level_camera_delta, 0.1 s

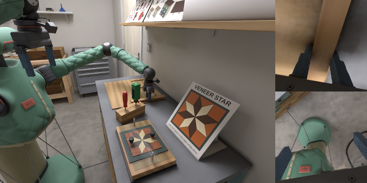R -344 143 471, 0 100 0, -2 0 -100, 110. L 85 528 908, 0 100 0, 30 0 -95, 31. Camera 553, 0 45 89, 100 0 0

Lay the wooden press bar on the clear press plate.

R500500500 L500498500500500500469
